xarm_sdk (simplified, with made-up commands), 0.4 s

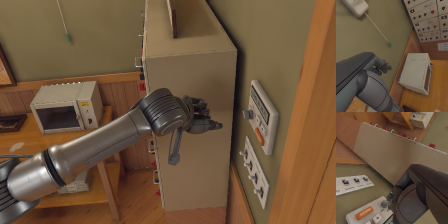R 599 -759 1436, 80 -45 -39, 26 86 -45, 0, tips 25 52 98, 20 59 149, 7 52 90, -12 48 79, -26 46 71. L 438 653 1498, 0 0 -100, -100 0 0, 114, tips 18 13 147, 25 -124 148, 5 -124 149, -15 -125 145, -33 -123 122. Camera 88 -1088 1907, 58 58 -57, 67 -74 -8
right.set_servo_cartesian([599.1, -758.6, 1436.4, -130.9, 53.5, -154.0])
right.set_gripper_position(0)
right.move_thumb(25.0, 52.4, 97.7)
right.move_index(20.4, 59.2, 148.9)
right.move_middle(7.1, 51.8, 89.6)
right.move_ring(-11.7, 47.7, 79.3)
right.move_little(-26.4, 46.1, 71.1)
left.set_servo_cartesian([437.5, 653.4, 1498.2, 179.9, 0.0, -90.0])
left.set_gripper_position(850)
left.move_thumb(17.9, 12.6, 147.0)
left.move_index(25.1, -124.1, 148.4)
left.move_middle(4.8, -124.5, 149.1)
left.move_ring(-14.9, -125.3, 144.6)
left.move_little(-33.4, -122.9, 122.4)

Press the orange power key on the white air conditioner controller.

right.set_servo_cartesian([599.2, -758.4, 1436.5, -130.9, 53.5, -154.0])
right.set_gripper_position(805)
right.move_thumb(18.6, -9.5, 147.5)
right.move_index(23.7, 120.5, 149.2)
right.move_middle(5.0, 115.9, 149.1)
right.move_ring(-15.1, 121.4, 145.5)
right.move_little(-33.1, 113.6, 126.9)
left.set_servo_cartesian([437.5, 653.4, 1498.1, 179.9, 0.0, -90.0])
